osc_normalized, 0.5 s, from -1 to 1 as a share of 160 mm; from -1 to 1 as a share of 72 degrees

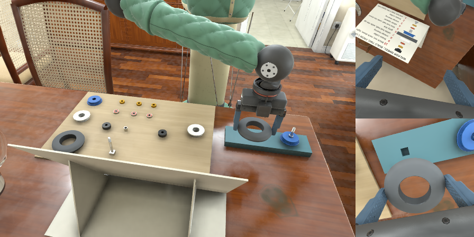R 871 71 106, 0 0 -100, 10 99 0, 100. L 934 77 512, 30 -33 -90, 5 94 -33, 110. Camera 1414 -125 578, -77 -5 -64, -7 100 1

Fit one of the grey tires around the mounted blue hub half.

[-0.185, 0.660, 0.018, 0.000, 0.000, 0.000, -0.69, 0.000, 0.001, 0.000, 0.000, 0.000, 0.000, -1.00]
